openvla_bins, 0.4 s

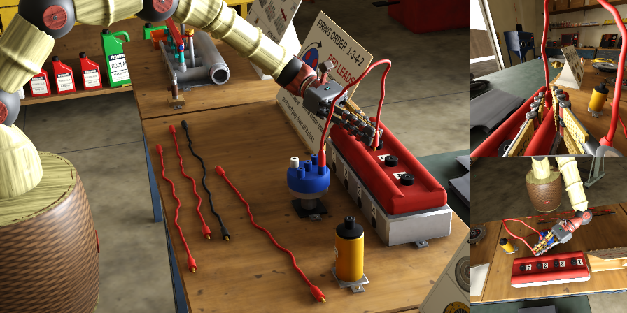R 304 -56 1683, 61 55 -57, -78 31 -55, 15. Camera 951, -6 -88 -47

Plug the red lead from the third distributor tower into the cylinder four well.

162 153 91 126 129 127 0
